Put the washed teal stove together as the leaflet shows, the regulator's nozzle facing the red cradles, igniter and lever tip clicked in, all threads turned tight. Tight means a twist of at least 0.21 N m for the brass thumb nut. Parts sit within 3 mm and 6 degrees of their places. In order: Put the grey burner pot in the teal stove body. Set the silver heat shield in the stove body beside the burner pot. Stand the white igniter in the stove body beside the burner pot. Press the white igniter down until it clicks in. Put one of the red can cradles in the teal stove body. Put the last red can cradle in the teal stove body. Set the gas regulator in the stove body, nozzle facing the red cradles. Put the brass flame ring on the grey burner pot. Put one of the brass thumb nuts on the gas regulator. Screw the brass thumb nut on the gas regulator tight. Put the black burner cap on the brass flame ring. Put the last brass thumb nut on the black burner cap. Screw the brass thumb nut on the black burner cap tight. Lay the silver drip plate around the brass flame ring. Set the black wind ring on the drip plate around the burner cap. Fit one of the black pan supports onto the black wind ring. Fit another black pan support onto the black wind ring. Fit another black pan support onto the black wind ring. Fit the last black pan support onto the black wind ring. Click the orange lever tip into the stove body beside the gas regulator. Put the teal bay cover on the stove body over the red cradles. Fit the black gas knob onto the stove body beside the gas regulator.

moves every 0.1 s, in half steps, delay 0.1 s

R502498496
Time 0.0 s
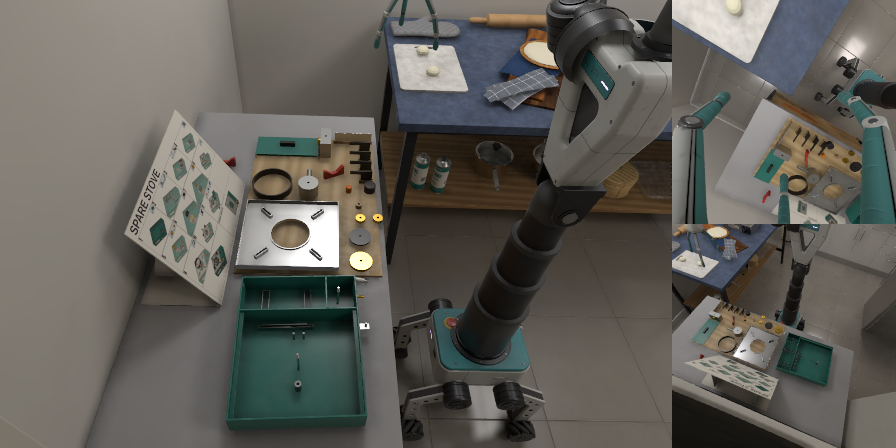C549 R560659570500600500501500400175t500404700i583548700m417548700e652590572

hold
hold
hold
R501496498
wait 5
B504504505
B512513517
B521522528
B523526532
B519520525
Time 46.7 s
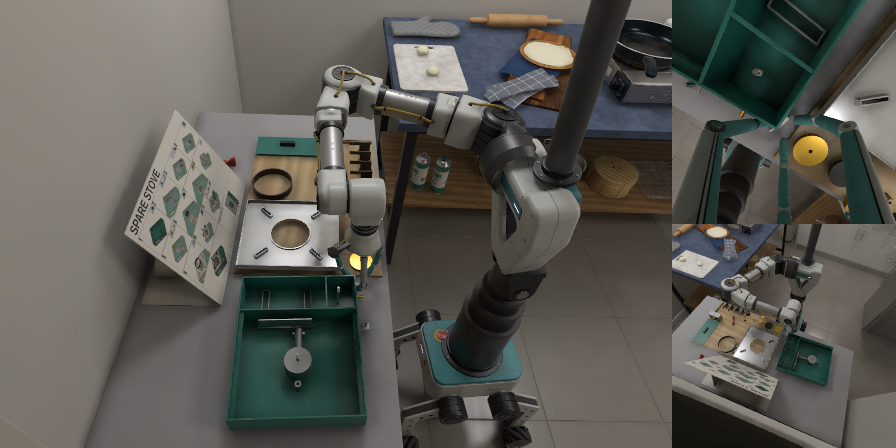C549 R526738411501600501491499600034t500477699i520511700m480512699e515658497

hold
Rt500503500i497499500m502499500
Rt500505500i495498500m504498500
Rt500505500i495497500
Rt500505500i495497500m504498500
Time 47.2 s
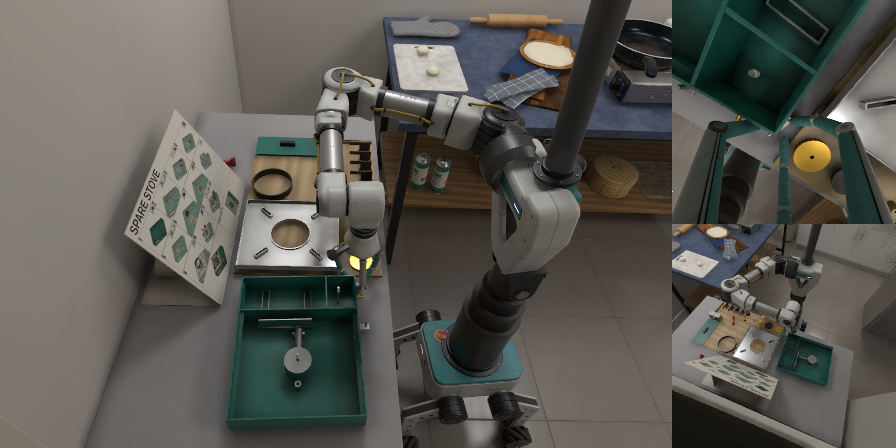C549 R526739410501600500491500600025t500482699i516509700m483510699e515660498

Rt500505500i496497500m504498500
Rt500505500i495497500
Rt500505500i495497500m503498500
Rt500499500i499499500m503498501
Rm504498500
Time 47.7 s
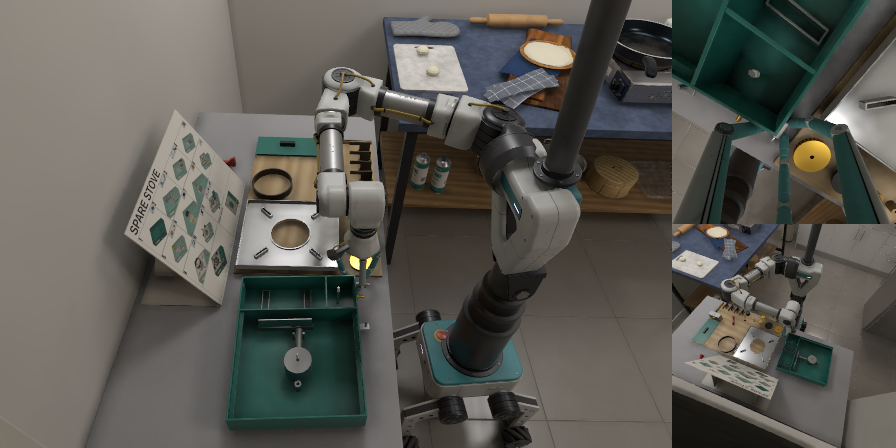C549 R526739410500600500491500600015t500486700i512507700m487508700e515660498

Rt500504499i495497498m502499499
Rt500510497i490494496m506496497
Rt500510497i489493496m507496497
Ri491492496
Ri493492497m505496498
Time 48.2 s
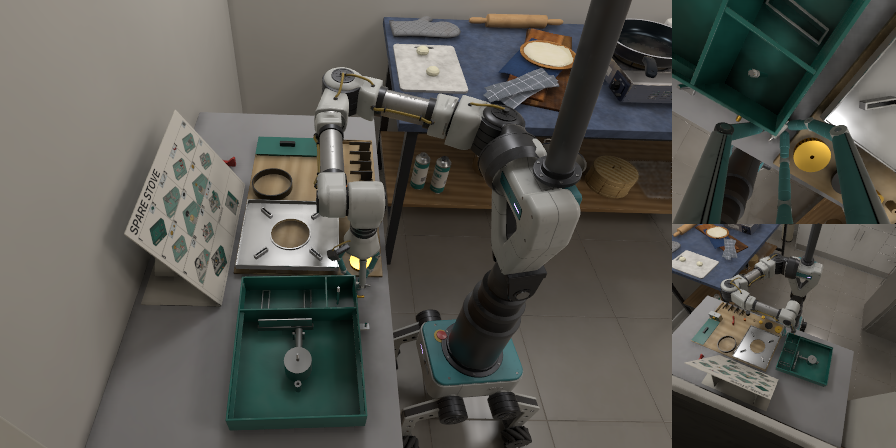C549 R526739410501600500491500600010t500487699i508508699m492506698e515660498

R501498498i493491497m504496498
R501494498
R501488498
R501476498
R503468499
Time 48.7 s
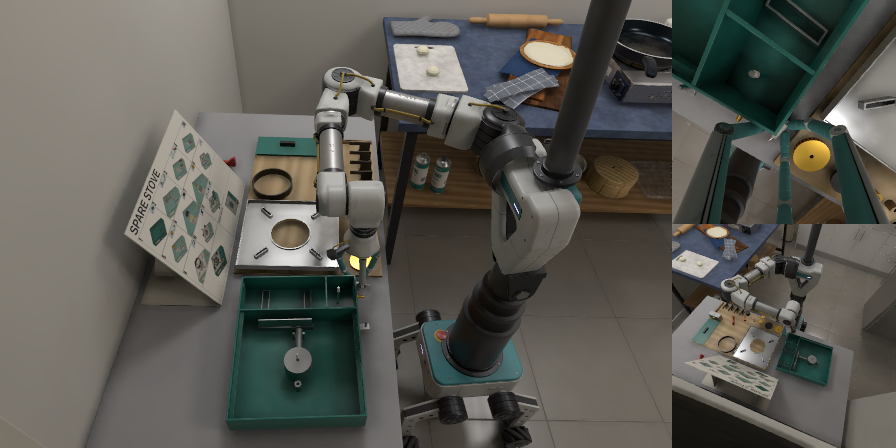C549 R526739410501600500491500600010t500487699i509507700m492506698e515660498

R503462499e504476506
R503462499i494491497m502496499
R502472496
hold
hold
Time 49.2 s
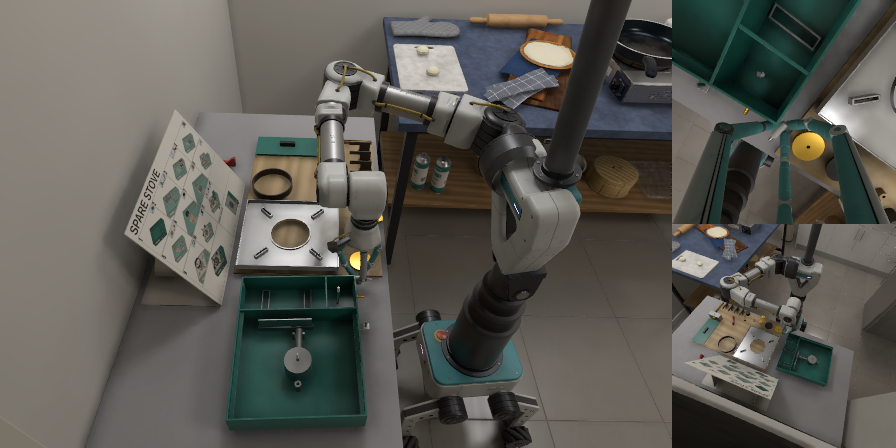C549 R526732410500600500491500600010t500487699i509507700m492506698e515655498

R503496499
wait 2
R523488484500524500500
R545480471500552500500i494490496m502497499
R568480451499586502500
R577486437500608500500
